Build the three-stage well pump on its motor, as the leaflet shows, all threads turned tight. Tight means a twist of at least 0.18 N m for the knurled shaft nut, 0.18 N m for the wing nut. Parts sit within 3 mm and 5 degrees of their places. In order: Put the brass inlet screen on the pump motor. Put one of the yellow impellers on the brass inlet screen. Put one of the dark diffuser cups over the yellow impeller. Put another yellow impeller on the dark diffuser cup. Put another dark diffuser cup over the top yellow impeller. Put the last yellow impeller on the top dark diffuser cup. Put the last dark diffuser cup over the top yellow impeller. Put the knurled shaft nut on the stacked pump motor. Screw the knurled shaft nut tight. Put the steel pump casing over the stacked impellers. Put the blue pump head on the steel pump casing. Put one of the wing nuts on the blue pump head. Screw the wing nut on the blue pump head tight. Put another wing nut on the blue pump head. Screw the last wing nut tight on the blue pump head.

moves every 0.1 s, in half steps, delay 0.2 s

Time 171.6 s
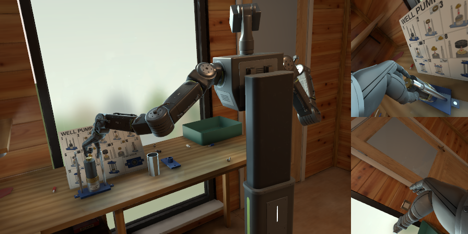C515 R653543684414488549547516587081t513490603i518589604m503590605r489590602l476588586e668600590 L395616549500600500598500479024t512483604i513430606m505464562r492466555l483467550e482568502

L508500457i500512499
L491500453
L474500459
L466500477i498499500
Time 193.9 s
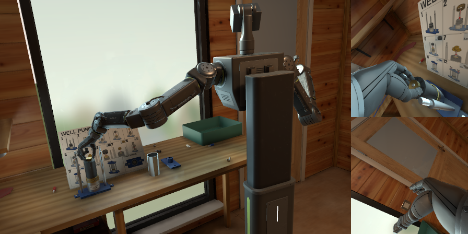C515 R653543683413488549547516587081t513490603i518589604m503590605r489590602l476588586e668600590 L389617545499600500599501510022t523480604i520443605m503447605r492465547l482465543e474560505

Lt493502501i500497500m502495500r500501506l500501503
Lt495499500l500500502
L502498501t497499500i500501500l500500501
L501498504500496498500l500500501
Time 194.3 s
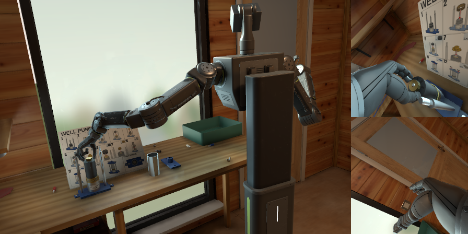C515 R653543683413488549547516587081t513490603i518589604m503590605r489590602l476588586e668600590 L389617545499600500599501510036t515485605i519436605m505438605r492467552l482466547e474560505

L501498504500472498500r500500501l500500501
L503500503500446500500r500500501l500500501
L502498501500424500500l501501502
L502498500500416500500e463488546
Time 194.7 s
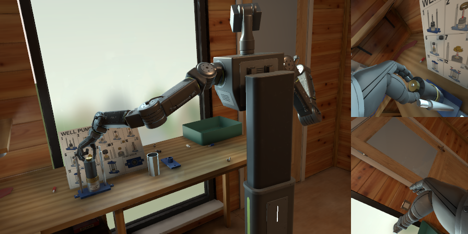C515 R653543683414488549547516587081t513490603i518589604m503590605r489590602l476588586e668600590 L389617546500600500598500522035t513484605i519437605m505437605r492467555l482466548e473560507

L502498500500412500500e449458553
L502498500500416500500l500500501e441434557
L501496498498438500500
hold
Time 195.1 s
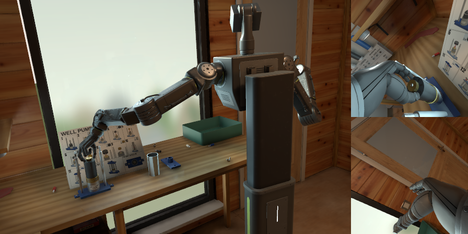C515 R653543683414488549547516587081t513490603i518589604m503590605r489590602l476588586e668599590 L389617546500600501576499564035t513484605i519437605m505437605r492467555l482467550e466556515

hold
Lt500497500i500503500m500503500
Lt500495500i500505500m500505500
Lt500495500i500505500m500505500
